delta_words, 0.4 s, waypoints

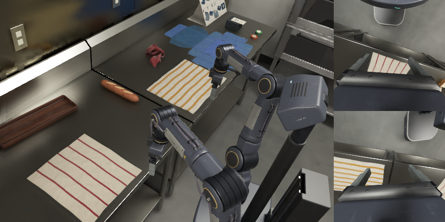R 354 924 1211, 0 100 0, -31 0 -95, 110. L 75 900 719, 0 100 0, -31 0 -95, 110. Base. Camera 1160, 8 67 74, 99 -12 0

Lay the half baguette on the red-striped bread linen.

R right 2 L right 2 up 1 B509503500
